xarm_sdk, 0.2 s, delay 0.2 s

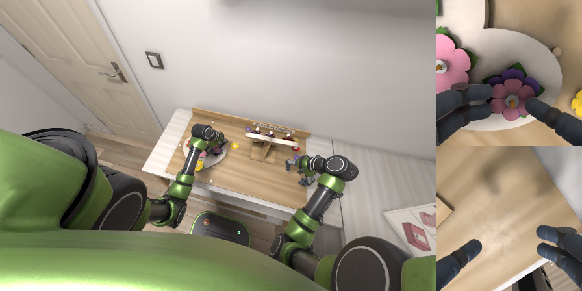R 439 -273 112, 0 0 -100, -57 -82 0, 62, tips 0 -40 139, 12 39 140, -12 39 140. L 505 147 47, 0 0 -100, 71 -71 0, 34, tips 0 26 129, 12 -25 130, -12 -25 130. Base. Camera 98 18 811, 49 14 -86, 28 -96 0
right.set_servo_cartesian([438.9, -273.5, 111.6, 179.9, -0.1, -34.8])
right.set_gripper_position(418)
right.move_thumb(0.0, -40.3, 138.8)
right.move_index(11.5, 38.6, 139.8)
right.move_middle(-11.5, 39.2, 140.2)
left.set_servo_cartesian([504.8, 146.8, 47.4, -179.8, -0.2, 45.1])
left.set_gripper_position(227)
left.move_thumb(0.0, 25.5, 129.2)
left.move_index(11.5, -25.3, 130.4)
left.move_middle(-11.5, -25.3, 130.4)
base.move(0.0, 0.0, 0.0)

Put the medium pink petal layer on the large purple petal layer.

right.set_servo_cartesian([438.6, -273.6, 111.8, 179.9, -0.1, -34.8])
right.move_thumb(0.0, -40.2, 139.2)
right.move_index(11.5, 38.1, 139.6)
right.move_middle(-11.5, 39.1, 140.3)
left.set_servo_cartesian([504.8, 146.3, 44.6, -179.9, -0.3, 45.1])
left.set_gripper_position(201)
left.move_thumb(0.0, 23.0, 128.0)
left.move_index(11.5, -24.5, 130.6)
left.move_middle(-11.5, -23.9, 130.2)
base.move(0.1, 0.1, 0.0)
